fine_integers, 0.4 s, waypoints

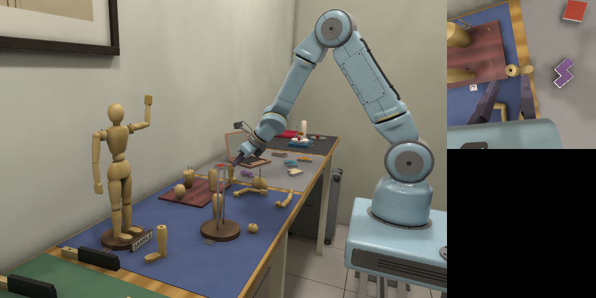R 571 -41 907, 61 0 -79, 0 -100 -1, 39. Base. Camera 159 1008 1223, 40 -88 -24, -91 -42 2
57119,-4076,90674,-29707,82,-10081,3899,0,0,0

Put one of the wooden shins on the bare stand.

59842,-3758,87595,-29726,42,-10248,3899,-4,19,0
